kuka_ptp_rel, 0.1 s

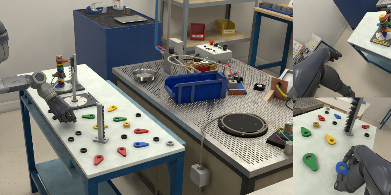R joints -49 40 102 95 -80 -69 108, 327 -444 17, 23 -33 -92, -82 -58 0, 19, tips 17 23 106, 17 69 107, 6 44 71, -10 40 63, -21 39 57. L joints 7 105 -81 89 -112 94 -100, 492 -50 342, 0 0 -100, -100 0 0, 96, tips 15 12 123, 21 -106 124, 4 -106 125, -13 -107 122, -28 -104 102. Torso joints 648. Base. Camera -1335 -691 886, 91 -5 -41, -5 -100 2

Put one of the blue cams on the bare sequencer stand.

R: PTP_REL {A1 1.37, A2 1.50, A3 -3.27, A4 1.23, A5 -0.82, A6 -1.19, A7 -3.24}
R: GRIP(15.4)
